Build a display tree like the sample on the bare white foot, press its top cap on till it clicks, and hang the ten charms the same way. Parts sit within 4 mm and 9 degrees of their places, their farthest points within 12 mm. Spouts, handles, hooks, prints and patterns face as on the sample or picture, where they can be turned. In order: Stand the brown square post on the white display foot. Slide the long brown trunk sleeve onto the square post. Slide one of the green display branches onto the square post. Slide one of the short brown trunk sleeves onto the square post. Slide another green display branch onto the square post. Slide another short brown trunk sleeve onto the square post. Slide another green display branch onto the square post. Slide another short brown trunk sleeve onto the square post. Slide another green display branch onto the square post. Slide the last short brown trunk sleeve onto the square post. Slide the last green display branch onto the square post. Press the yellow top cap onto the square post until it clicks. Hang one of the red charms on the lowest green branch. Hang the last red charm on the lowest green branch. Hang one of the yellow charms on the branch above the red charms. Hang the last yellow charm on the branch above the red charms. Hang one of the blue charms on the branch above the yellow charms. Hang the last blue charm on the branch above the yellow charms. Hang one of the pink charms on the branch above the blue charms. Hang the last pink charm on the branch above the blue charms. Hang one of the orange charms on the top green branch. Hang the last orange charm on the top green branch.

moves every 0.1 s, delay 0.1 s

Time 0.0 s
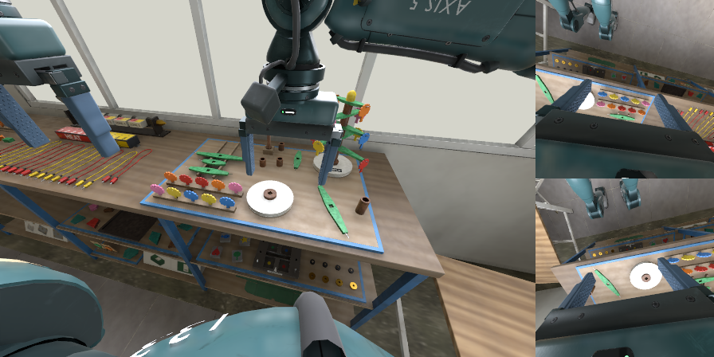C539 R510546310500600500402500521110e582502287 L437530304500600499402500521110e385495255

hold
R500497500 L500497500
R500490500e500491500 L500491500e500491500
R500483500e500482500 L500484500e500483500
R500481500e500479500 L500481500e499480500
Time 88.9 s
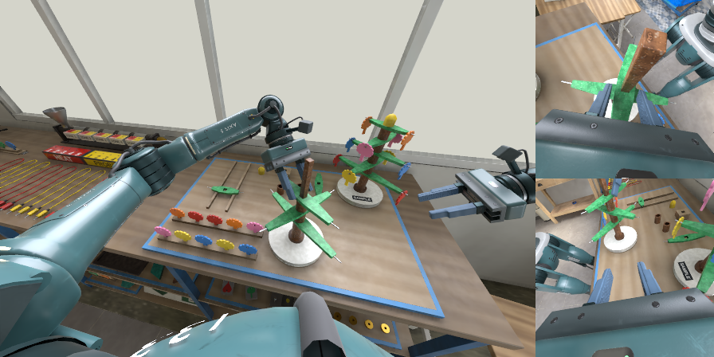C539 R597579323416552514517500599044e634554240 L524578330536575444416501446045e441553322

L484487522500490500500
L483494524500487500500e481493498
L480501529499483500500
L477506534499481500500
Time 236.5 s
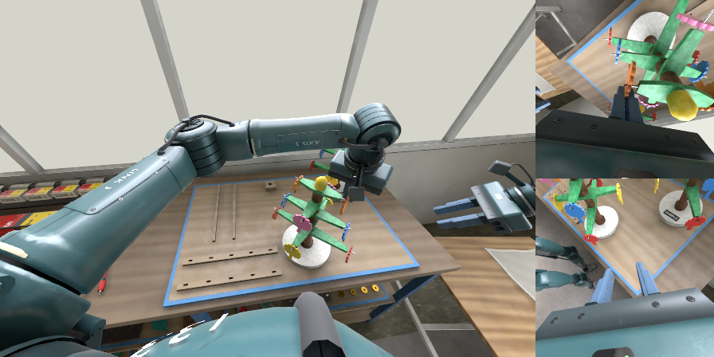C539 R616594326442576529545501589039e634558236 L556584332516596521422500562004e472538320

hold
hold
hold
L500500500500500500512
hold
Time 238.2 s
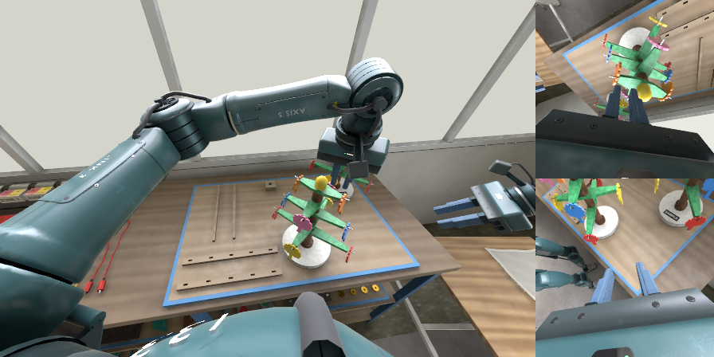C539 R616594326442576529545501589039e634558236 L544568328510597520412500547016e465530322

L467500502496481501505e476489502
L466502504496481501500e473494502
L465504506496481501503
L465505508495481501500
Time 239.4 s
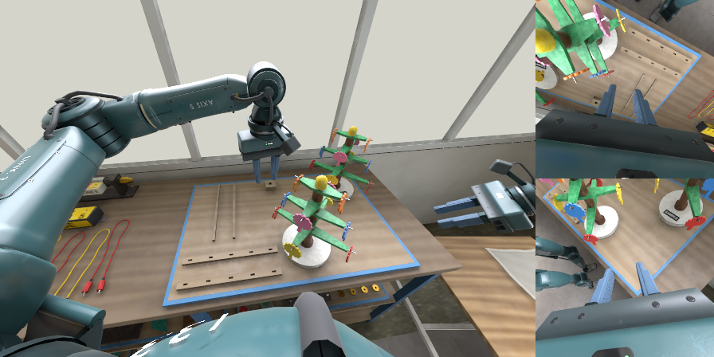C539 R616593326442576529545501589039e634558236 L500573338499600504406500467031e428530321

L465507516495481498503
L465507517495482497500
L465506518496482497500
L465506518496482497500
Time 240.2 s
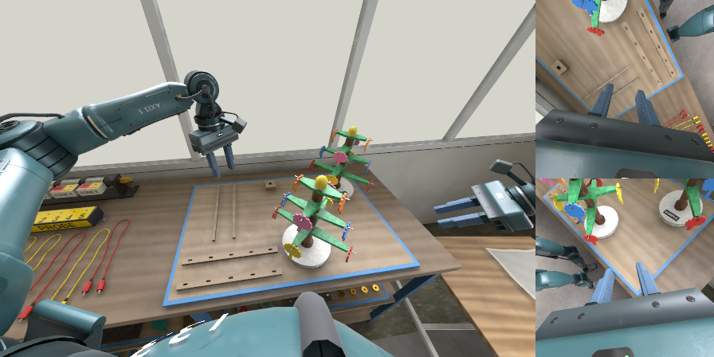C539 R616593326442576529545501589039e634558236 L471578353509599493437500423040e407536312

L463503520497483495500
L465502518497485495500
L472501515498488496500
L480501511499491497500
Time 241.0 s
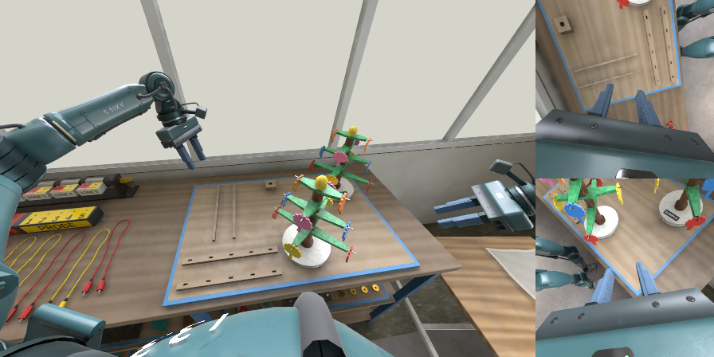C539 R616593326442576529545501589039e634558236 L450579364522597492465500406040e398539306

hold
hold
hold
hold
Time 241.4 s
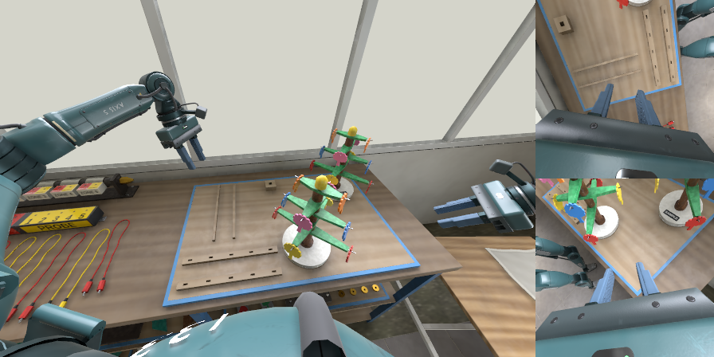C539 R616593326442576529545501589039e634558236 L450579364522597492465500406040e398539306

hold
hold
hold
hold
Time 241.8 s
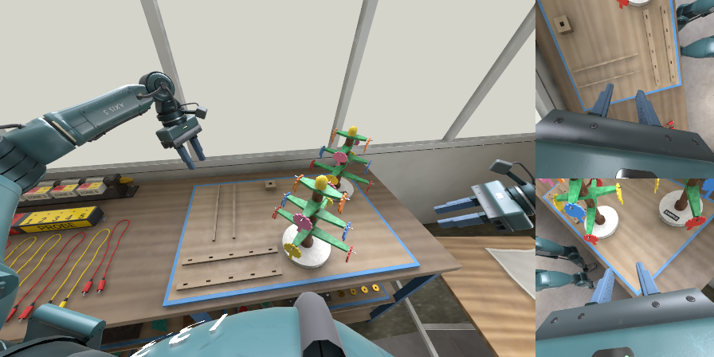C539 R616593326442576529545501589039e634558236 L450579364522597492465500406040e398539306

done
